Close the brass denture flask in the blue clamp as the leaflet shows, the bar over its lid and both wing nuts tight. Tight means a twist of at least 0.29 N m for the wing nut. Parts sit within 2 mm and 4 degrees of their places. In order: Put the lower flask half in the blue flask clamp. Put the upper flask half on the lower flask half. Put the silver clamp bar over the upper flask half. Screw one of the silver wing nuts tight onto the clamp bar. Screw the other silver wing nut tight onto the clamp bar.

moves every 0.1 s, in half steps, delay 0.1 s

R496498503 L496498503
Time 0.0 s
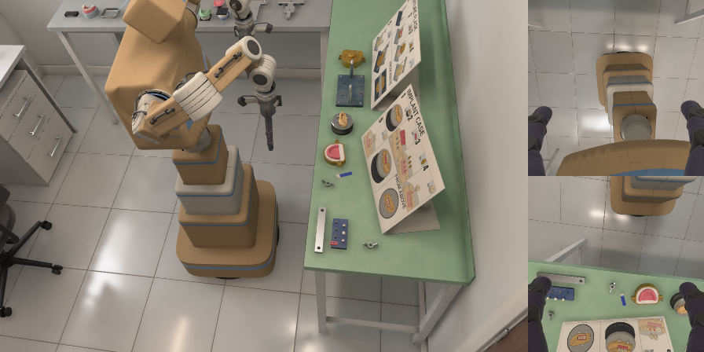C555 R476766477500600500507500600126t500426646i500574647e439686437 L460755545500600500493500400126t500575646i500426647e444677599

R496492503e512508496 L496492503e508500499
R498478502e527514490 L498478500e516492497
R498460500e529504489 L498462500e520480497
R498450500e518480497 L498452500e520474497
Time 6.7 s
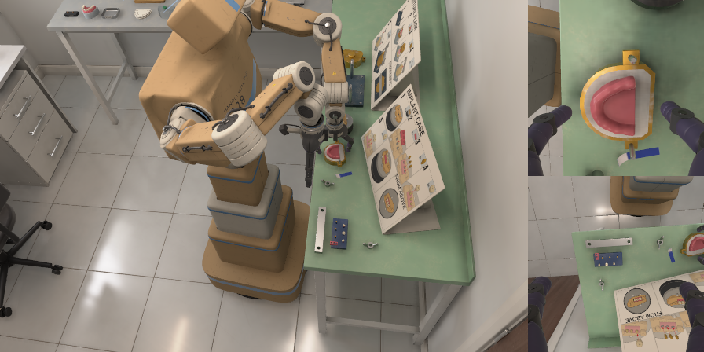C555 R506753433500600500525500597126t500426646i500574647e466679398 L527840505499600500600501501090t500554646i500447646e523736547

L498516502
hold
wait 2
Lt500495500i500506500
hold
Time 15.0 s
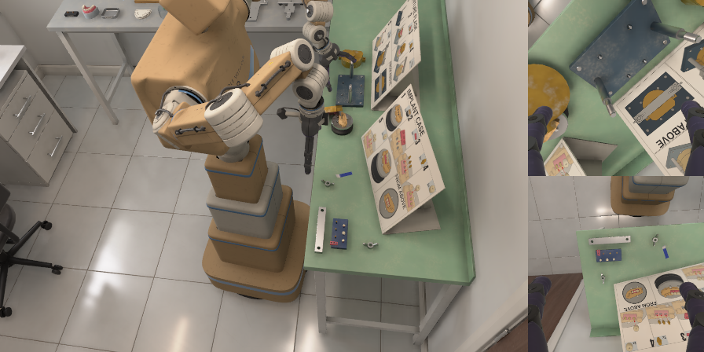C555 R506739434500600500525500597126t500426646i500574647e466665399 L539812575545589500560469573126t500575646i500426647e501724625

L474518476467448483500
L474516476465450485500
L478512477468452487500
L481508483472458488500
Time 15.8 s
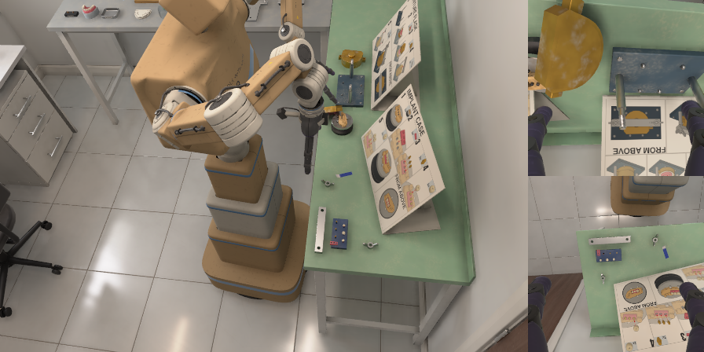C555 R506738434500600500525500597126t500426646i500574647e466665399 L530818567560580500496503600126t500575646i500426647e498738622

L492504489485474492500e526552435
L492504485487482494500e491562457
L495502485489486494500e436578490
L494502489489484494500e395588503
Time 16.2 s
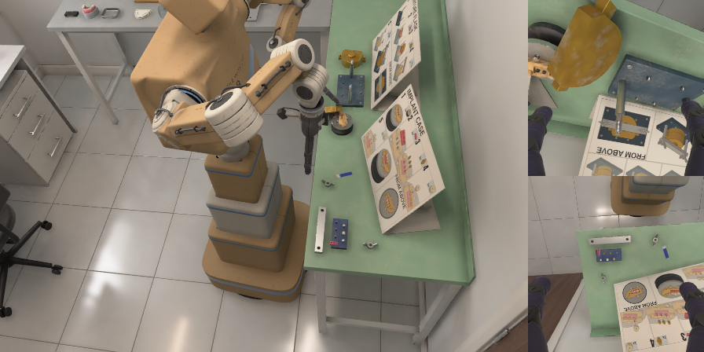C555 R506739434500600500525500597126t500426646i500574647e466664399 L528819564561579501479515597126t500575646i500426647e495750614

L496500499491482493500e383580501
L496500503493482493500e393566491
L495502495489476492500e388568469
L492504487483466493500e378572445
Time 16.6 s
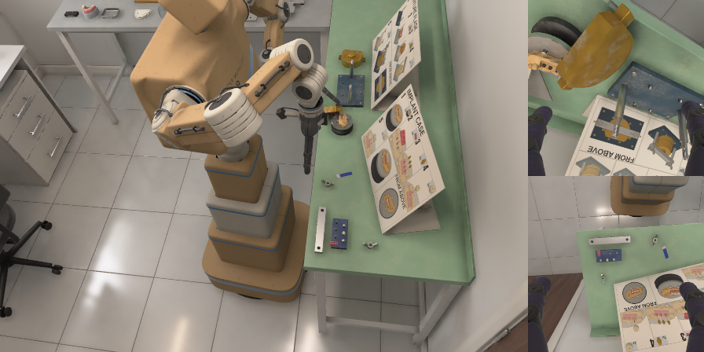C555 R506738434500600500525500597126t500426646i500574647e466664399 L527820564562578503467523592126t500575646i500426647e472765612

L486504488479460493500e381564426
L484504486476454492500e393552414
L481506485474448490500e403542400
L481504483476448492500e421528397
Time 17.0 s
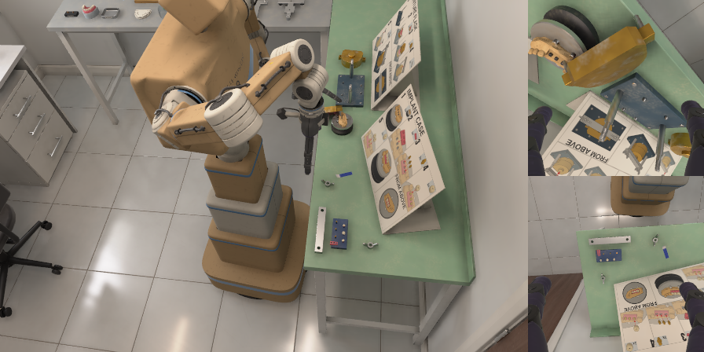C555 R506739434500600500525500597126t500426646i500574647e466665399 L524822561563577509442538572126t500575646i500426647e450776596

L483504484479452493500e435518401
L488502488483462495500e453508422
L491500491489474494500e467502445
Le483500470
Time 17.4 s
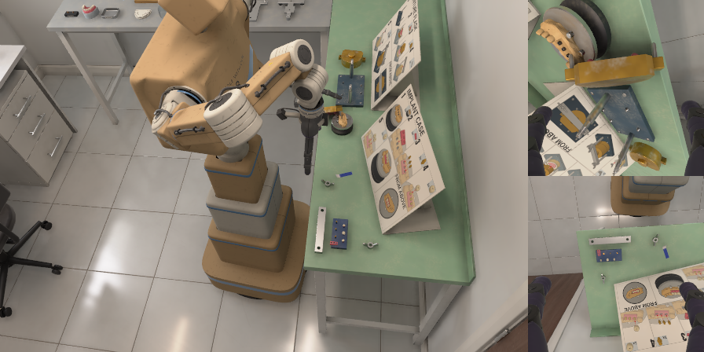C555 R506739433500600500525500597126t500426646i500574647e466664399 L521823558561577517425549544126t500575646i500426647e439778580

L498498500500496498500
hold
hold
L505510495e499500492
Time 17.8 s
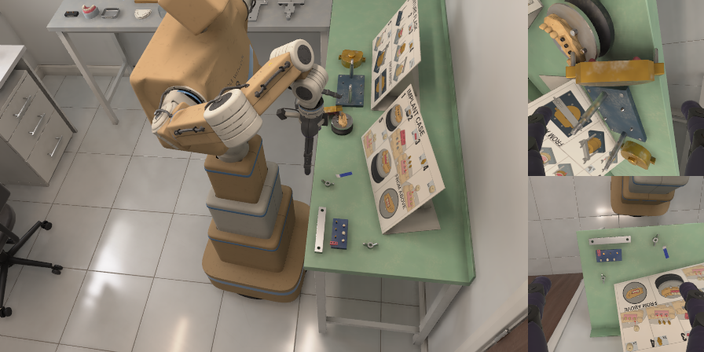C555 R506739434500600500525500597126t500426646i500574647e466664399 L521824558562576519424551541126t500575646i500426647e438778578

L510524488e495500483
L514532486e494500477
L514532486e496500476
L512530486e501502484
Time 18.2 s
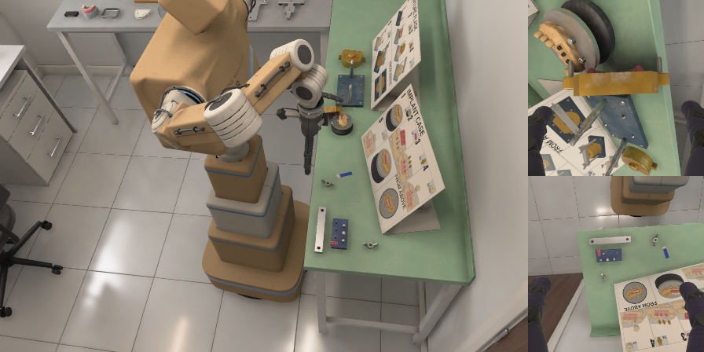C555 R506739433500600500525500597126t500426646i500574647e466664399 L523829556561576519424550541126t500575646i500426647e437778574

L510526488
L507520491
L505514493
hold
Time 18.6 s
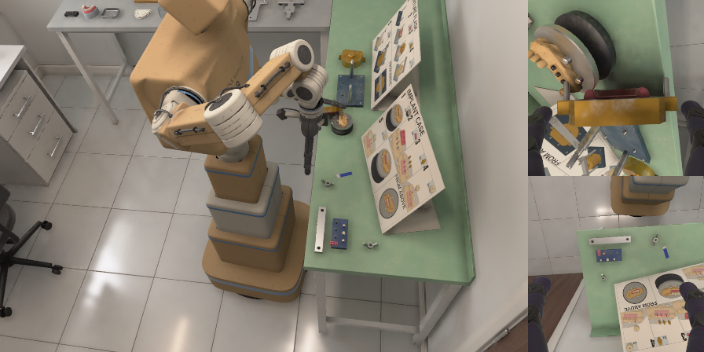C555 R506739433500600500525500597126t500426646i500574647e466664399 L525834553562576519424551541126t500575646i500426647e439779572

L500500500
L498498502
hold
Lt500494500i500505500
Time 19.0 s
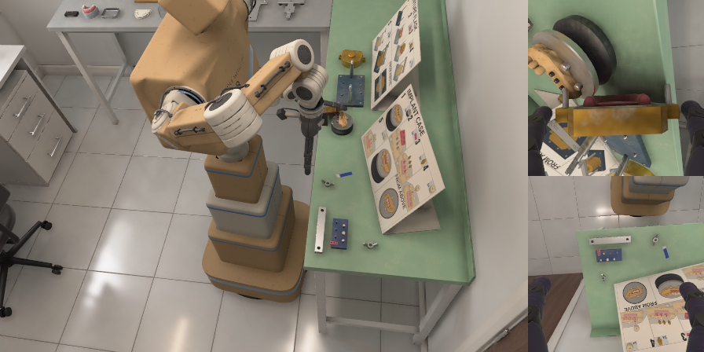C555 R506739433500600500525500597126t500426646i500574647e466664399 L526835553562576519424551541126t500575646i500426647e439779572

hold
Lt500495500i500505500
Lt500496500i500504500
Li500505500
Lt500497500
Lt500502500i500504500
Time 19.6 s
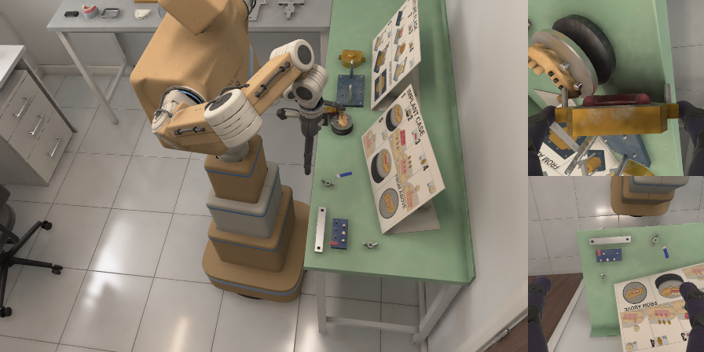C555 R506739433500600500525500597126t500426646i500574647e466664399 L526835553562576519424551541116t500567646i500435647e439779572

Lt500489503i500517503
Lt500476503i500537502
Lt500464502i500553497
hold
Lt500464500i500554495
hold
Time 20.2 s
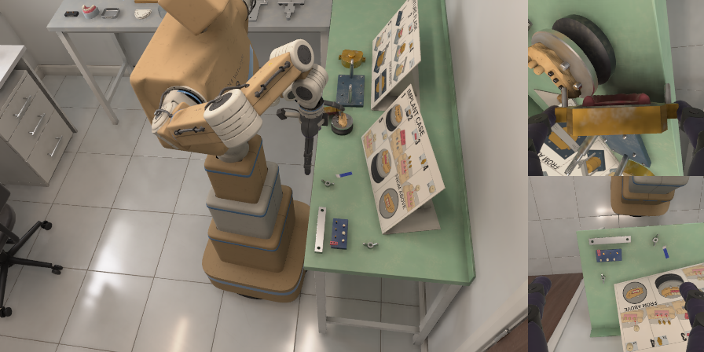C555 R506739433500600500525500597126t500426646i500574647e466664399 L526835553562576519424551541111t500565646i500437647e439779572

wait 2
L500478502
L501460504
L501448504e495498479
L498442502e488496463
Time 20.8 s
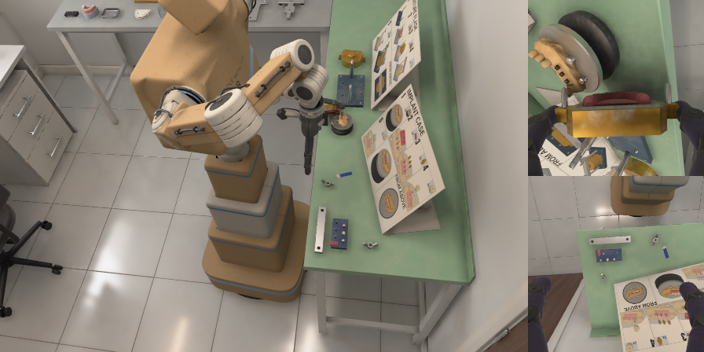C555 R506739434500600500525500597126t500426646i500574647e466664399 L526831553561577519424551541111t500565646i500437647e438779571

L498444502e484494452
L498452502e486494452
L498470502e493496467
Le498498486
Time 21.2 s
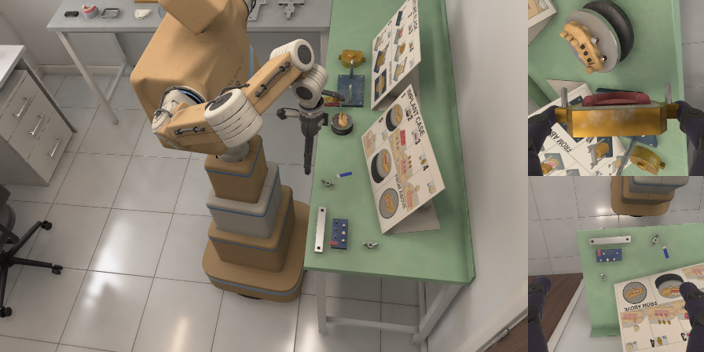C555 R506739433500600500525500597126t500426646i500574647e466664399 L526821554561577518424551541111t500565646i500437647e435777563

hold
hold
hold
hold
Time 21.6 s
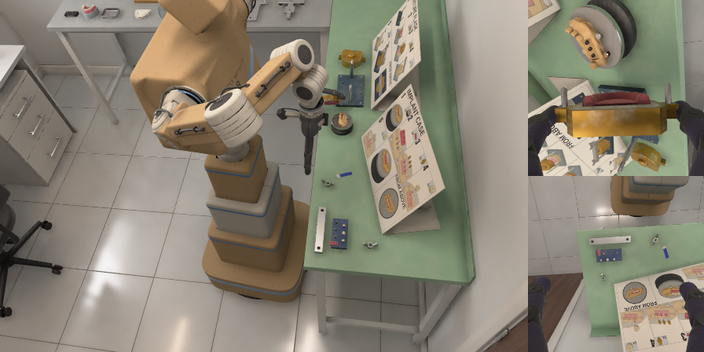C555 R506739434500600500525500597126t500426646i500574647e466664399 L526821554562577519424551541111t500565646i500437647e435777562

L498476490489496498500e506502499
L500458478477492494500e506502497
L500450464464488492500e506502499
L499454454454486491500e496500503
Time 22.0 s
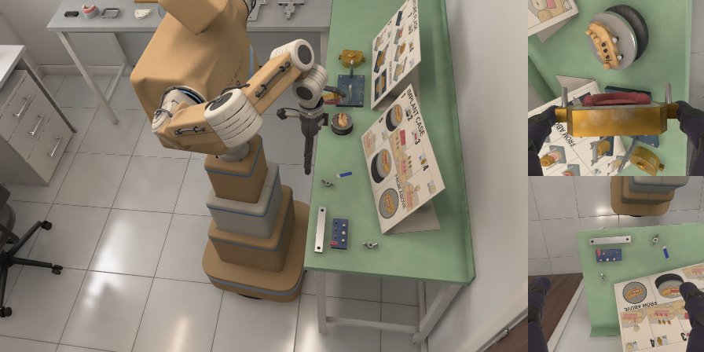C555 R506739434500600500525500597126t500426646i500574647e466664399 L527815549563577510424559529111t500565646i500437647e436777562

L502468447448484490500e485498521
L501486445444482491500e484500549
L501496443442482493500e490500575
L499500445442484495500e498498585
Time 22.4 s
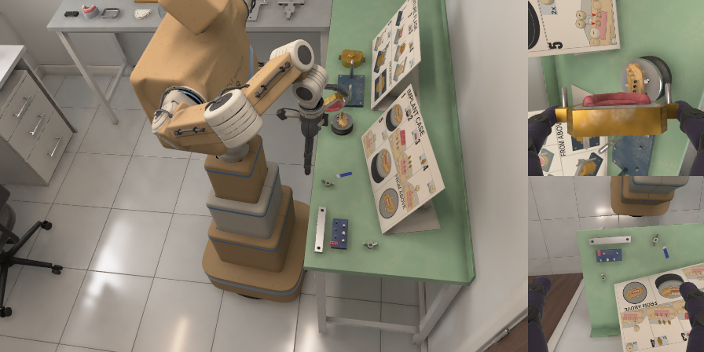C555 R506739433500600500525500597126t500426646i500574647e466664399 L528811537568573490427568494111t500565646i500437647e433777571

L497502444441486497500e503496583
L497502442439486500500e507494570
L496502440439488502500
L498502439439488502500
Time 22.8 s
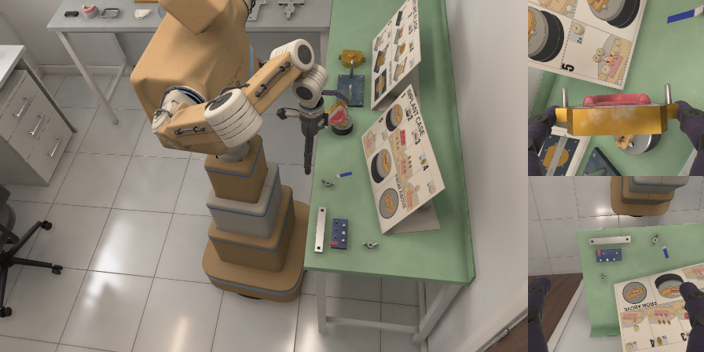C555 R506738434500600500525500597126t500426646i500574647e466664399 L528812525570564469429558460111t500565646i500437647e434776583

L499504441438490504500
L499506443438492506500
L499518443440492508500
L499532445443494509500
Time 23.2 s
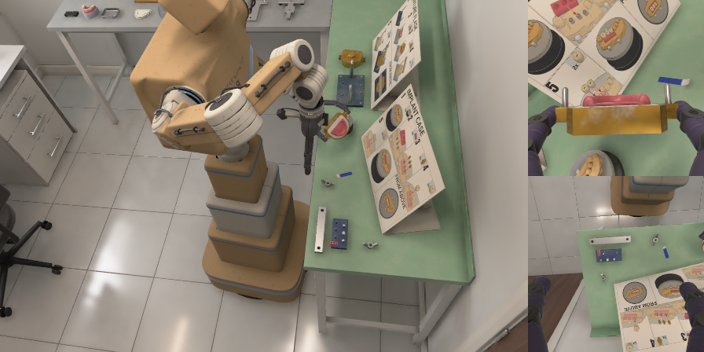C555 R506739434500600500525500597126t500426646i500574647e466664399 L529815512571549450432532434111t500565646i500437647e436777585

L499548454453496508500
L501558465462498506500
L500558474470498505500
L499552480477500506500
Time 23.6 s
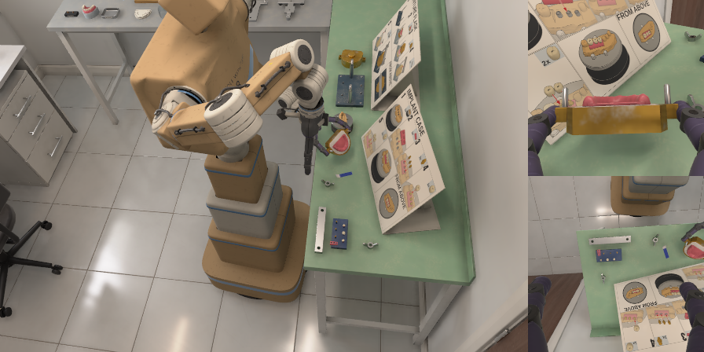C555 R506739433500600500525500597126t500426646i500574647e466664399 L529826504571537440433509427111t500565646i500437647e440778581

L497540484483500505500
L498526490488500502500
L497512494492500501500
hold
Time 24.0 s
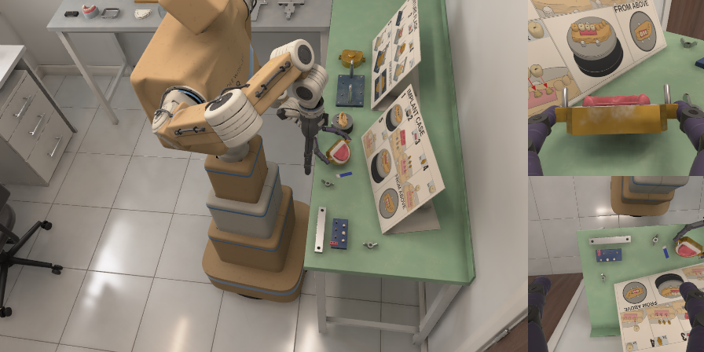C555 R506739433500600500525500597126t500426646i500574647e466664399 L529833501570532436433500426111t500565646i500437647e444779577

hold
hold
L493502507
L487510510
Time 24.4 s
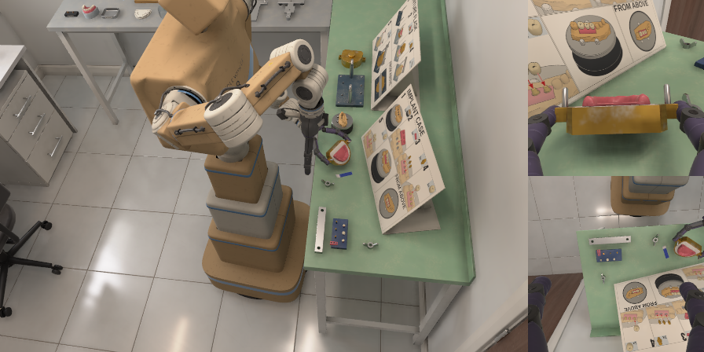C555 R506739433500600500525500597126t500426646i500574647e466664399 L529833501570533436433500426111t500565646i500437647e444779577

L484514513
L484514513
L484516515
L486520514
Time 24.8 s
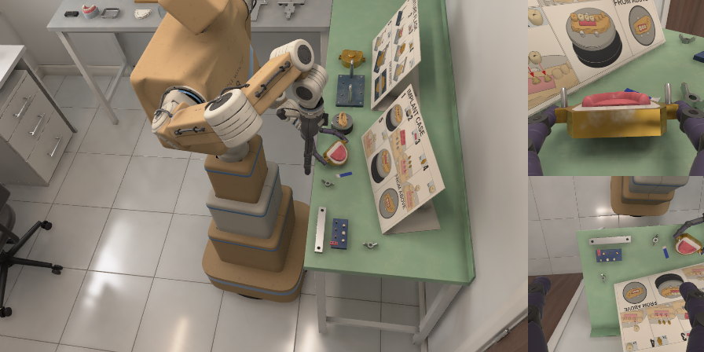C555 R506739433500600500525500597126t500426646i500574647e466664399 L526837503570532436433500426111t500565646i500437647e443779578

L487522510
L489522510
L493516505
L494512503
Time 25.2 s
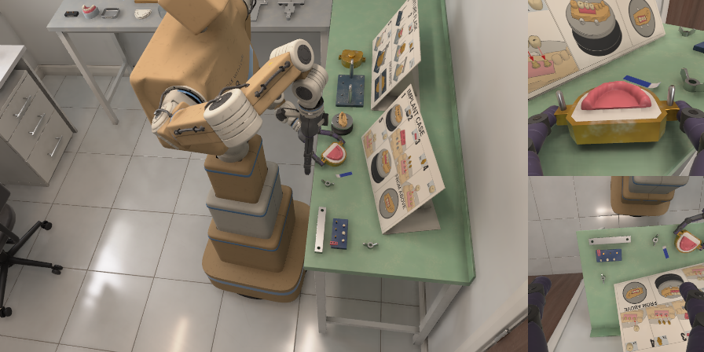C555 R506739434500600500525500597126t500426646i500574647e466664399 L524842505570532436433500426111t500565646i500437647e444779578

L498506500
hold
hold
hold
L498498500t500482502i500527502
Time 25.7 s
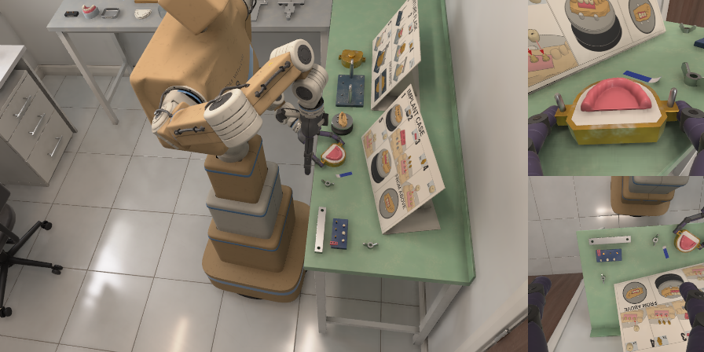C555 R506739434500600500525500597126t500426646i500574647e466664399 L524843505570532436433500426111t500565646i500437647e444779577

Lt500501500i500500501
Lt500502500i500498500
Lt500504500i500496500
Lt500506500i500492500
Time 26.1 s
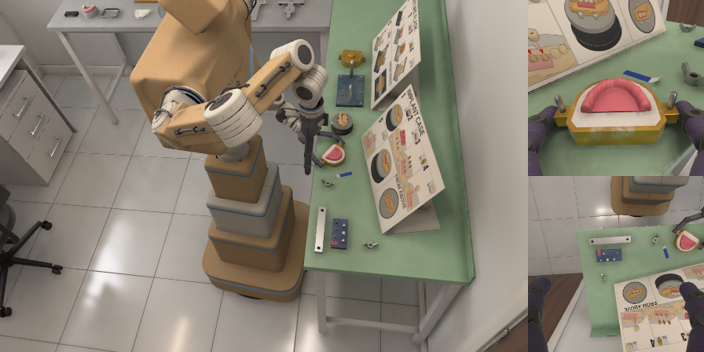C555 R506739433500600500525500597126t500426646i500574647e466664399 L524843505570532436433500426117t500568646i500434647e444779577

Lt500508500i500491500
Lt500505500i500496500
Lt500501500
hold
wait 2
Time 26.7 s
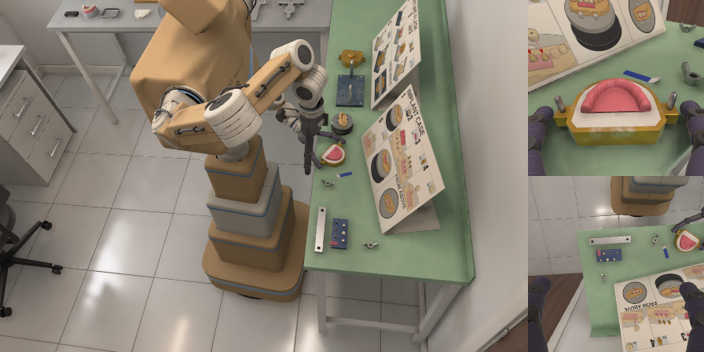C555 R506739433500600500525500597126t500426646i500574647e466664399 L524843505570532436433500426126t500573646i500427647e444779577

hold
Le509502507
Le523502519
Le535500527
Le541500526
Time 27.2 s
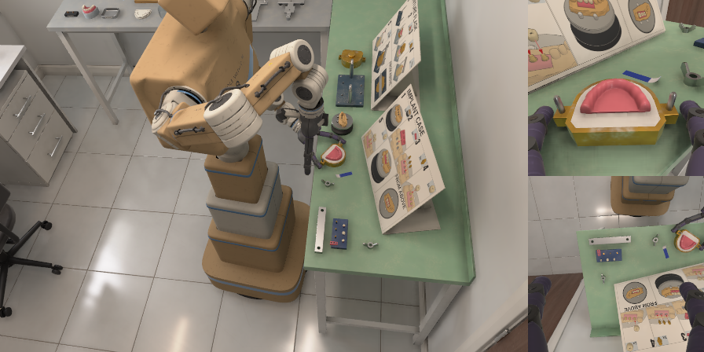C555 R506739433500600500525500597126t500426646i500574647e466664399 L524843505570532436432500426126t500573646i500427647e448779581

Le542500522
Le543500517
L498498500e544498511
L498498500502498500500e546498507
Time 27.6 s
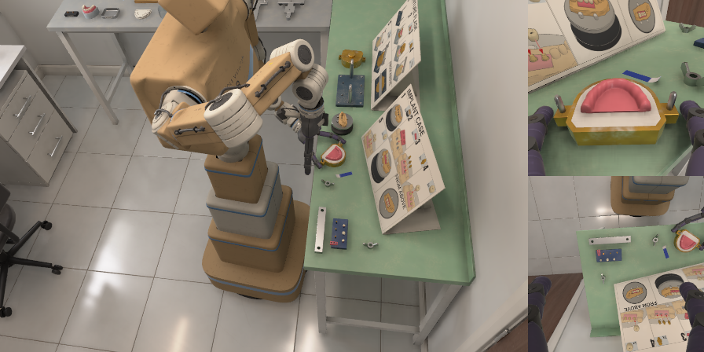C555 R506739434500600500525500597126t500426646i500574647e466664399 L524843505570533436432500426126t500573646i500427647e457779585

Le547496503
Le548496498
Le546494495
L498498500e545494491
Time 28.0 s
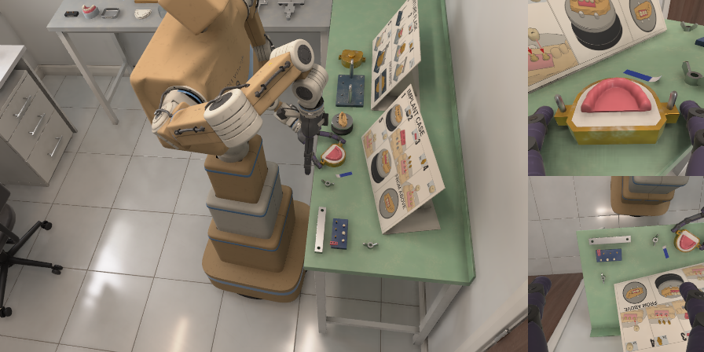C555 R506739434500600500525500597126t500426646i500574647e466664399 L524843505570533437433500426126t500573646i500427647e466778585

Le544494487
Le544494485
Le542494481
Le537492478
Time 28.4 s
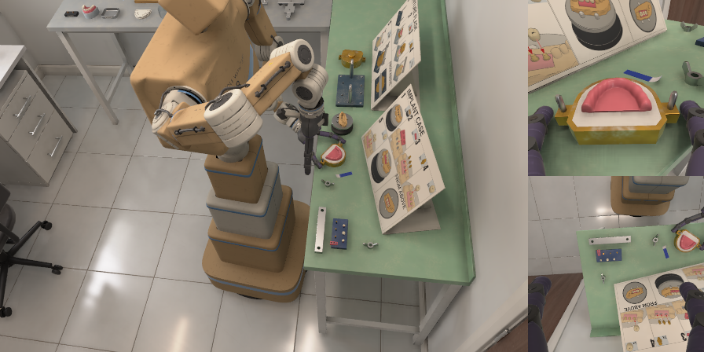C555 R506739434500600500525500597126t500426646i500574647e466664399 L524843506570533437433500426126t500573646i500427647e475777583

Le537492476
L498490500e536490484
L496470503
L494446503502502500500
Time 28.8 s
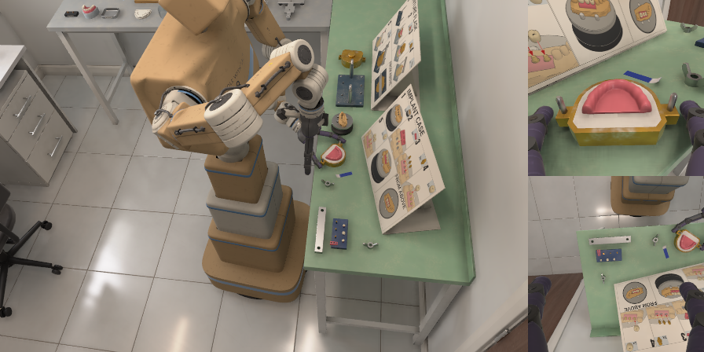C555 R506739433500600500525500597126t500426646i500574647e466664399 L524840506570533437433500426126t500573646i500427647e482775581

L494424503508502499500
L496422503520506499500
L500438498538514498500e568452532
L503460495552522498500e572448517
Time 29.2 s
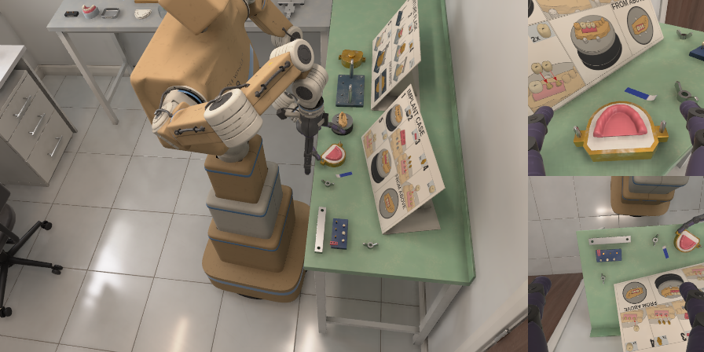C555 R506739434500600500525500597126t500426646i500574647e466664399 L523827506567542439430511430126t500573646i500427647e493767589

L505472493557526499500e570444507
L505476491557528501500
L503478491553530504500
L503480491549532504500
